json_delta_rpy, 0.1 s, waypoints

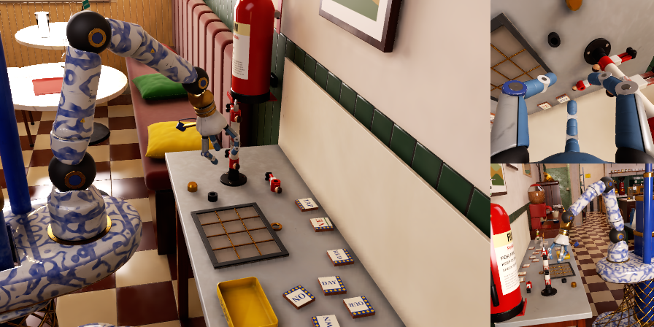R 499 50 157, 35 1 -94, 85 42 32, 56, tips 0 -36 146, 31 18 147, -31 18 146. Base. Camera -140 -1165 841, 45 76 -46, 87 -49 4

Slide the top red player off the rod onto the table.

{"arm": {"position": {"x": 17.1, "y": 1.0, "z": 50.3}, "rotation": {"roll": -0.2, "pitch": -5.5, "yaw": 5.0}, "grip": 0.40, "thumb": {"thumb_x": 0.0, "thumb_y": -0.1, "thumb_z": 0.0}, "index": {"index_x": 0.3, "index_y": 0.1, "index_z": 0.2}, "middle": {"middle_x": -0.3, "middle_y": 0.2, "middle_z": 0.1}}, "base": {"forward": 0.4, "left": -0.9, "turn_left": 0.0}}
